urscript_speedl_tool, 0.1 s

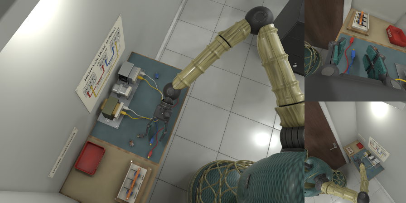R 51 1168 287, -34 52 -78, -92 -1 39, 60. Camera 1229, 3 93 37, 100 -3 0

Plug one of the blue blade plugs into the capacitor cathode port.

speedl(in_tool([-0.044, 0.008, 0.068, 0.16, 0.13, -0.09]), a=5)
rq_move(210)
